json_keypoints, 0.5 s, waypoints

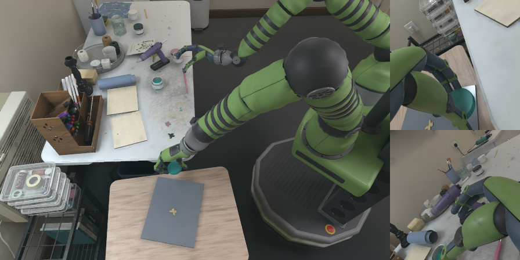R 717 266 856, 45 83 -33, 89 -45 10, 83, tips 15 -7 143, 23 90 144, 6 91 144. L 411 617 742, 0 0 -100, -60 -80 0, 56, tips 15 -2 146, 23 -73 144, 5 -73 144. Camera 44 892 1569, 42 -44 -80, -73 -68 -1
{"right": {"points": [662.8, 166.6, 895.2, 671.7, 289.0, 850.8, 763.0, 243.0, 860.9], "thumb": [15.5, -7.2, 143.4], "index": [22.9, 90.4, 143.7], "middle": [6.2, 90.7, 143.6]}, "left": {"points": [411.1, 617.9, 862.2, 388.6, 587.1, 742.3, 433.7, 647.7, 742.1], "thumb": [15.1, -2.4, 145.6], "index": [22.8, -73.3, 144.3], "middle": [5.5, -72.7, 143.8]}}

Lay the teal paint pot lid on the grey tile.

{"right": {"points": [659.3, 158.5, 904.5, 667.9, 281.0, 860.0, 759.3, 235.1, 870.0], "thumb": [15.2, -9.2, 142.2], "index": [22.9, 90.6, 143.8], "middle": [6.2, 90.9, 143.6]}, "left": {"points": [367.0, 646.9, 801.3, 349.3, 622.4, 681.3, 385.2, 670.8, 681.3], "thumb": [16.0, -16.0, 147.6], "index": [21.5, -61.3, 141.7], "middle": [5.6, -66.0, 141.8]}}
